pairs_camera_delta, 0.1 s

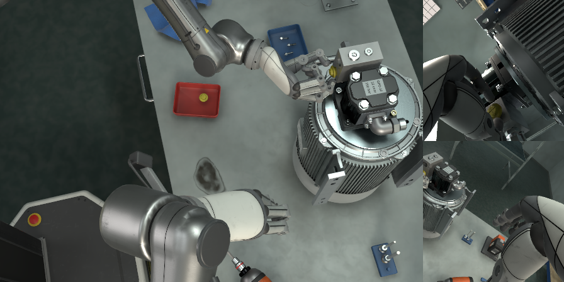R 34 118 822, 4 33 94, 98 -22 4, 104, tips 9 -10 133, 25 112 135, 7 113 135, -11 113 131. L 249 -144 1163, 98 -20 1, -19 -93 30, 15, tips 16 -28 123, 18 -73 124, 7 -47 80, -11 -44 71. Camera 1492, -4 -33 -94

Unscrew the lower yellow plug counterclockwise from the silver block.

R: position x=+0 y=+1 z=+0 rotation rx=+0.1 ry=+0.0 rz=-0.1 | L: position x=+0 y=+1 z=-1 rotation rx=+21.1 ry=-5.2 rz=+1.2 grip=+1 thumb thumb_x=+0 thumb_y=+0 thumb_z=+0 index index_x=-1 index_y=+0 index_z=+0 middle middle_x=+0 middle_y=+0 middle_z=-1 ring ring_x=+0 ring_y=+0 ring_z=+0
